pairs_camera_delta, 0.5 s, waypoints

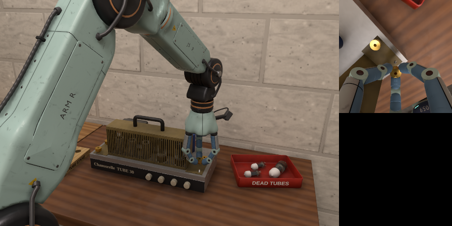R 85 129 834, 0 93 37, -3 37 -93, 13, tips 0 -15 146, 13 7 146, -12 8 146. Base. Camera 1408, 0 -93 -37

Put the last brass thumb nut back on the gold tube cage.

position x=+0 y=+22 z=+11 grip=-13 thumb thumb_x=+0 thumb_y=+14 thumb_z=-8 index index_x=-19 index_y=-11 index_z=-12 middle middle_x=+18 middle_y=-11 middle_z=-12 | base forward=+0 left=+0 turn_left=+0.0
